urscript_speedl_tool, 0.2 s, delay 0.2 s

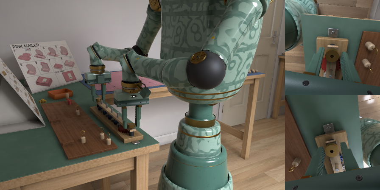R -198 344 1139, 0 100 0, 88 0 47, 34. L -36 344 834, -1 100 1, -94 -1 -34, 34. Base. Camera 403, 0 28 96, 100 -1 0

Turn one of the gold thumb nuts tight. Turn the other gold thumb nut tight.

speedl(in_tool([0.000, -0.002, 0.002, -0.01, 0.03, -2.12]), a=5) # right
rq_move(177) # right
speedl(in_tool([0.005, 0.003, -0.003, 0.03, 0.00, -2.09]), a=5) # left
rq_move(176) # left
set_base([0.000, 0.000, 0.00])
